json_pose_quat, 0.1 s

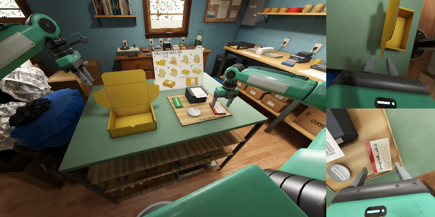R 498 -539 60, -1 0 -100, -33 -94 1, 82. L 685 134 249, -7 -29 -96, -99 9 4, 35. Base. Head -20 41. Camera 134 -30 489, 70 -26 -66, -34 -94 0
{"right": {"position": [0.498, -0.539, 0.060], "rotation": [0.003, 0.986, -0.166, -0.003], "gripper": 0.082}, "left": {"position": [0.685, 0.134, 0.249], "rotation": [0.123, 0.667, -0.730, 0.084], "gripper": 0.035}, "base": [0.000, 0.000, 0.000], "head": [-0.350, 0.719]}

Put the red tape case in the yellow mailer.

{"right": {"position": [0.495, -0.540, 0.030], "rotation": [0.003, 0.985, -0.170, -0.002]}, "left": {"position": [0.685, 0.133, 0.249], "rotation": [0.122, 0.668, -0.729, 0.085]}, "head": [-0.348, 0.719]}
